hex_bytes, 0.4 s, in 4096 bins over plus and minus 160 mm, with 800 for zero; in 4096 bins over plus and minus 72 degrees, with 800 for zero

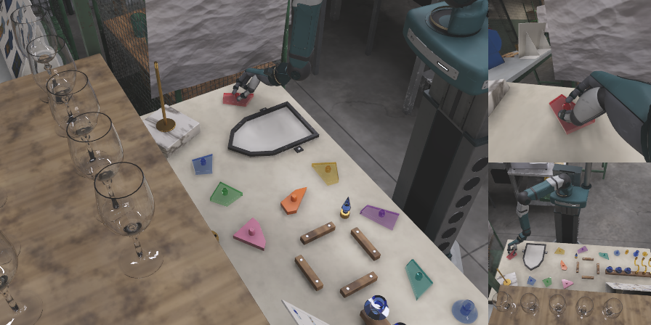R -35 1123 1373, -66 69 -30, -41 0 91, 10, tips 16 30 124, 15 67 125, 7 44 66. Camera 1151, -1 73 69, 100 1 0

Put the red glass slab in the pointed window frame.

80D7FF7F88207B07E8C3B8007CE7FE7FC80E7FF8007FE84A
